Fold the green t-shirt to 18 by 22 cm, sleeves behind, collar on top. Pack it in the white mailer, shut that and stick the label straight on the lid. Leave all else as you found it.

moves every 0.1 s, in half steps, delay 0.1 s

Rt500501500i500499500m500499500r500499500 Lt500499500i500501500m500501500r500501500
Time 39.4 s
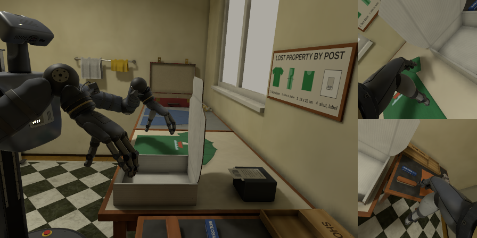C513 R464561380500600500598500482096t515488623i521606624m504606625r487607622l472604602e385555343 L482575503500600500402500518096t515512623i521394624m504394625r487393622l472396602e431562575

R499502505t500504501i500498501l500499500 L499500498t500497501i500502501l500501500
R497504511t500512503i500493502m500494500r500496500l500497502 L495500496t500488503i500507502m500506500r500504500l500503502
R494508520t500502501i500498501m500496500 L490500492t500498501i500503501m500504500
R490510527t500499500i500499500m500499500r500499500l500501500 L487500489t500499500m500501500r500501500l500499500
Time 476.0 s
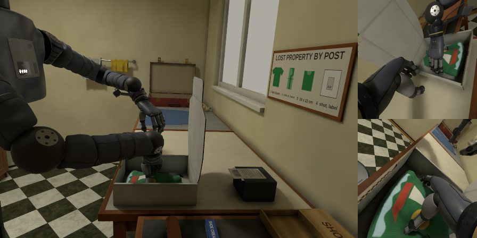C513 R477608446500600500490500600096t515471614i521620615m504621616r488621612l472615594e434546362 L474571482507600495421509561039t514480625i521426625m504426625r488426622l472424610e401520561

R500512493t500496497i500504497m500504497r500504497
Rt500497498l499504496
R499510494t500496496i500504497m500503497r500503497l499504496
Ri500502498l499504496
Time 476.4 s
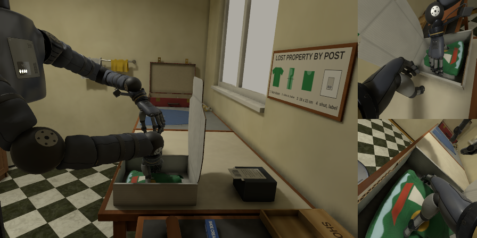C513 R477609445500600500490500600096t515466610i521624612m504625613r488626609l471618592e433546362 L474571482507600495421509561039t514480625i521426625m504426625r488426622l472424610e401520561

R499510494501502502500t500497496i500503497m500503497r500503497l499504495
Rt500498497l499504495
R500508496t500498496i500504497m500504497r500504497l499504495
R500508496l499504496
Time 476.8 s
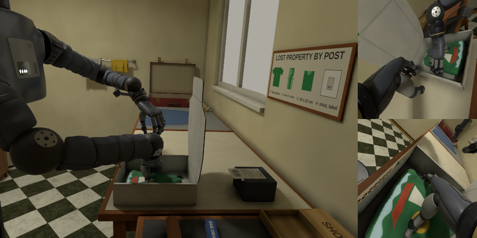C513 R477610445500600500491500600096t515463605i521628609m504628610r487629606l471621588e433546362 L474571482507600495421509561039t514480625i521426625m504426625r488426622l472424610e401520561

Rt501499498l499503496
Rt501499499
R500506496
R501508497
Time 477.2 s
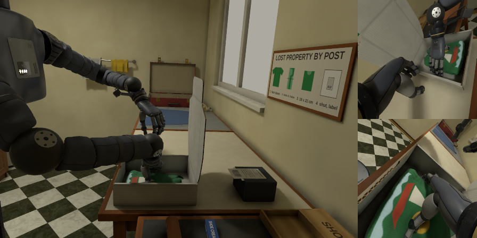C513 R477610445500600500491500600096t514463605i521630607m504631608r487631604l469625584e433546362 L474571482507600495421509561039t514480625i521426625m504426625r488426622l472424610e401520561

Rt502499500
Rt502500500
hold
hold
R498506497t501500501
Rt500501501
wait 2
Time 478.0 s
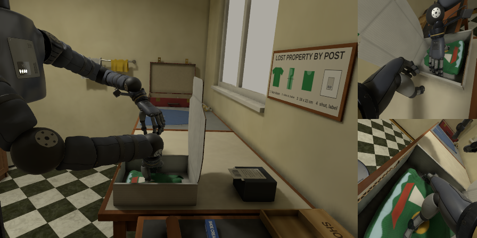C513 R477610445500600499491501600096t515463605i521630607m504631608r487631604l469625583e433546363 L474571482507600495421509561039t514480625i521426625m504426625r488426622l472424610e401520561

Rt501501502
hold
Rt501502502
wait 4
R500500500500500500500t500502502
R499496498503500501500
R498490497508502502500
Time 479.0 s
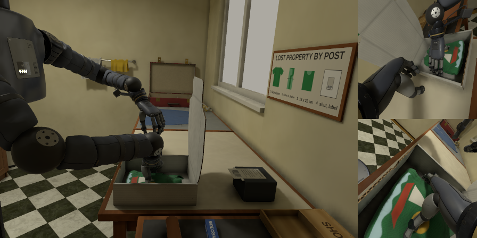C513 R477610445500600498491502600096t515463606i521630607m504631608r487631604l469625583e433546362 L474572482507600495421509561039t514480625i521426625m504426625r488426622l472424610e401520561

R498478497
R498466497
R499456498
R501452497t500499500
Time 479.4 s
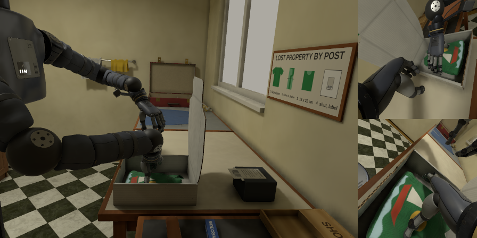C513 R477604444500600501492499600096t515465607i521630607m504631608r487631604l469625583e433546360 L474571482507600495421509561039t514480625i521426625m504426625r488426622l472424610e401520561

R501448495t500499499
R501448490
R499450487501502502500
R500454484500504500500
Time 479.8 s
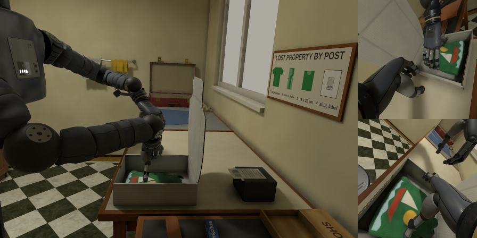C513 R477593443499600502492498600096t515464606i521630607m504631608r487631604l469625583e435542356 L474571482507600495421509561039t514480625i521426625m504426625r488426622l472424610e401520561

R500456477500506500500
R500460472500508500500
R498466469500508500500
R498472469500508500500
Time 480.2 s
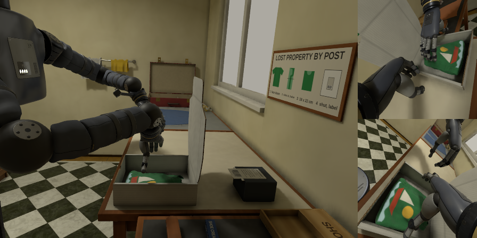C513 R477584438500600502497498600096t515464606i521630607m504631608r487631604l469625583e435539350 L474571482507600495421509561039t514480625i521426625m504426625r488426622l472424610e401520561

R499480475499508503500
R500488484499506503500
R500494493
hold
